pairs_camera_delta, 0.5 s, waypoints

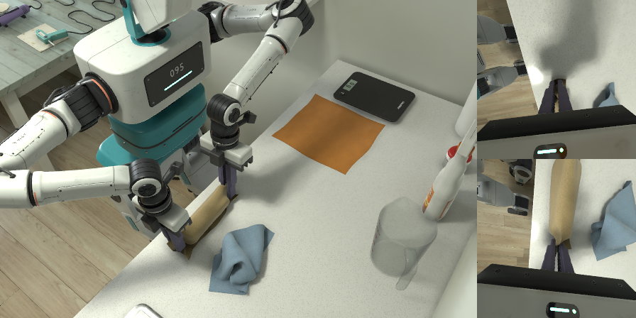R -147 204 1049, 14 65 75, 79 39 -48, 7. L -27 84 1153, 3 75 66, 80 38 -47, 8. Base. Camera 1837, -3 -68 -74

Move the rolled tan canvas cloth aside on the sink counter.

R: position x=-31 y=+27 z=-17 rotation rx=+1.4 ry=-1.4 rz=+1.2 grip=+1 | L: position x=-31 y=+26 z=-17 rotation rx=+1.0 ry=-0.8 rz=+1.2 grip=-1 | base forward=+0 left=+0 turn_left=+0.0
